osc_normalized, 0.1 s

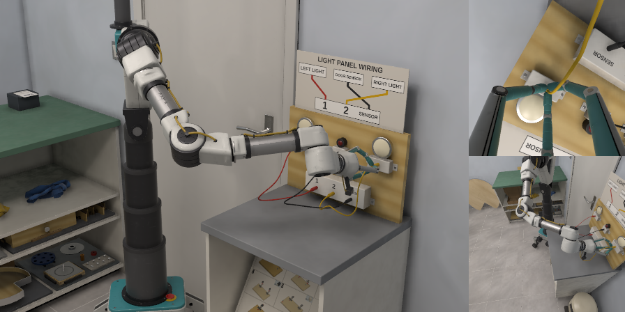R 733 -397 191, 73 60 -32, -64 77 -1, 2, tips 0 -6 198, 7 3 199, -7 6 198. Base. Camera 99 -2185 927, 11 93 -35, 99 -11 0

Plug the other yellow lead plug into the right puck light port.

[0.000, 0.000, 0.000, 0.000, 0.000, 0.000, 0.85, 0.000, -0.063, 0.018, 0.075, 0.045, 0.025, -0.069, 0.043, 0.025, 0.000, 0.000, 0.000]
